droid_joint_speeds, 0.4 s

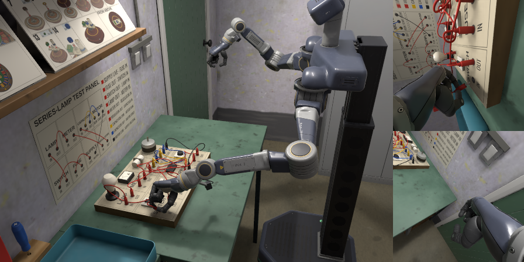R joints 47 78 -44 85 69 -96 -1, 555 -263 270, 1 0 -100, 90 43 1, 10, tips 17 29 106, 17 65 108, 6 44 74, -10 40 66, -22 39 59. L joints 84 76 -99 72 48 -20 -29, 554 625 68, 33 72 -62, -91 42 0, 0, tips 17 -37 105, 18 -57 108, 6 -45 63, -10 -43 56, -22 -42 51. Torso joints 572. Base. Camera 122 1402 874, 28 -82 -50, -95 -30 -5

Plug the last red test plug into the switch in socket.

[0.00, 0.00, 0.00, 0.00, 0.00, 0.00, 0.00, 0.89, 0.000, 0.000, 0.000, 0.000, 0.000, 0.000, 0.000, 0.000, 0.000, 0.000, 0.000, 0.000, 0.000, 0.000, 0.000, -0.01, -0.06, 0.00, -0.03, -0.06, 0.02, 0.00, 1.00, 0.000, 0.000, 0.000, 0.000, 0.000, 0.000, 0.000, 0.000, 0.000, 0.000, 0.000, 0.000, 0.000, 0.000, 0.000, 0.000, 0.000, 0.000, 0.000]
